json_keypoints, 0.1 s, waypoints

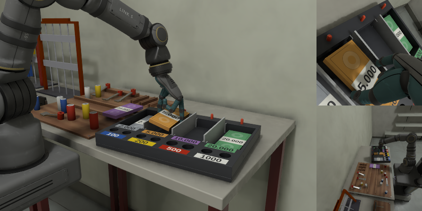R 402 -199 62, -8 37 -93, 17 -91 -37, 28, tips 20 23 106, 18 97 101, 4 30 61. Base. Camera -234 -670 324, 76 59 -29, 61 -79 -1
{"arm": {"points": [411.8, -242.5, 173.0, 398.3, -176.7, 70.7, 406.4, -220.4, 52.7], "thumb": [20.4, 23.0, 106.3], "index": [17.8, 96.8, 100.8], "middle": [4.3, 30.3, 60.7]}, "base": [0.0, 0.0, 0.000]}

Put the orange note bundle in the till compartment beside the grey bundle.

{"arm": {"points": [412.3, -243.6, 147.6, 400.2, -183.3, 43.3, 405.6, -213.3, 30.5], "thumb": [20.8, 31.5, 104.4], "index": [17.2, 90.2, 104.5], "middle": [4.3, 29.1, 62.0]}, "base": [-0.1, -0.1, 0.000]}
